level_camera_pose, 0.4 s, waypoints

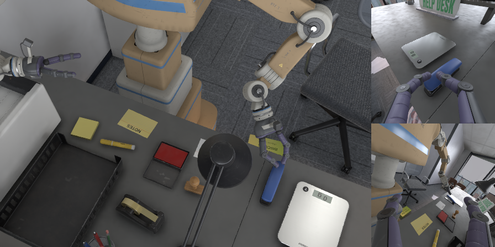R -354 911 793, 99 7 11, 13 -43 -89, 126, tips 0 -74 146, 0 74 147. L 288 1092 547, 34 59 -73, -91 0 -42, 9, tips 0 14 147, 0 -11 147. Camera 1181, -1 85 53, 100 1 0
R411728448599507511513457411126t500500500i500500500 L572773387534559427409500458009t500500500i500500500

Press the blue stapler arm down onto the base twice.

L572779387534559427409500458007t500498499i500501500
